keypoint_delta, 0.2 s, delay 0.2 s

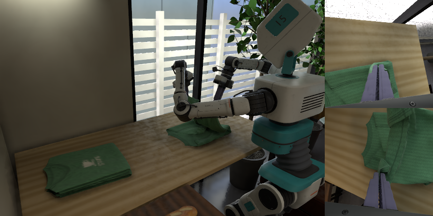R 301 445 1206, -33 93 -18, 72 37 59, 3. L 154 444 1376, 21 84 50, 73 -47 49, 3. Base. Camera 658, 0 36 93, 100 0 0

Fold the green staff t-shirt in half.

R464554472502502502495499497 L454556475513499493520496498 B500500500
